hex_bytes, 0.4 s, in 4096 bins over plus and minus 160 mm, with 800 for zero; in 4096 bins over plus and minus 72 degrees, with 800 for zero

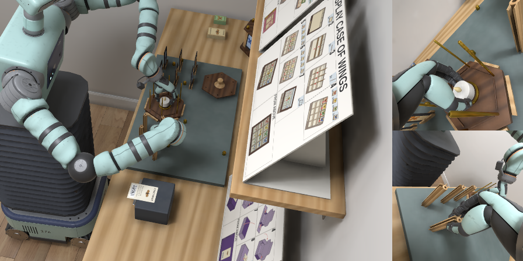R -28 1280 1022, -1 100 0, -38 0 93, 9, tips 13 28 105, 19 45 105, 6 53 106. L -6 1318 1274, -7 100 0, -100 -7 3, 34, tips 13 -15 104, 20 -62 105, 5 -62 105. Base. Camera 2199, 7 76 65, 100 -9 0

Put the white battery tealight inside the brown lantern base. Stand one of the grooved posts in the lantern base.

800800800800800800FFF8008008008008008008008008007F87F48208088118019DA800800800800800800800800800800800800
